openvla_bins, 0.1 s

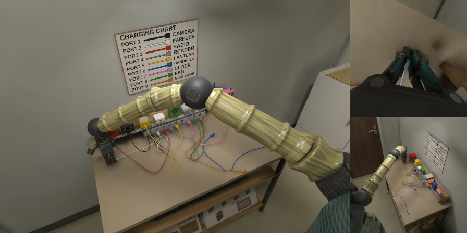R -332 224 1056, 5 77 64, -48 -54 69, 11. Base. Camera 852, -5 -76 -64

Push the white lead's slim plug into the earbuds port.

127 132 121 127 122 123 0 128 128 128
